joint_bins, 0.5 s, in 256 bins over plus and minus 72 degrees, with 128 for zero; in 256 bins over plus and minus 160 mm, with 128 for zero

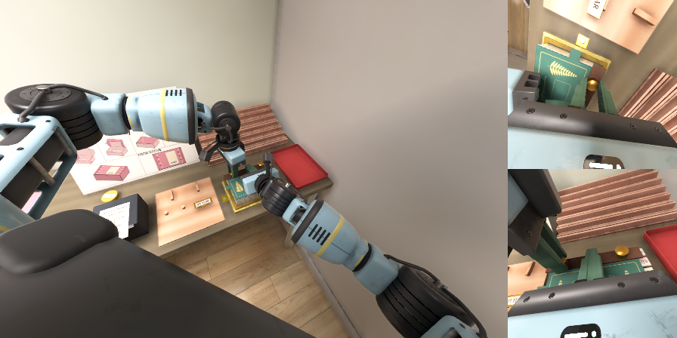R joints 80 1 -74 80 5 -36 46, 580 202 74, 64 68 -35, 73 -68 1, 0. L joints 123 44 -105 96 -90 77 -162, 539 246 76, 1 0 -100, 56 83 1, 21. Torso joints 373. Base. Head 22 47. Camera 199 30 515, 63 25 -73, 37 -93 0

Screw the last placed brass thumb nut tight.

128 128 127 127 129 128 128 0 128 128 126 127 130 127 167 83 130 128 128 128 128 128
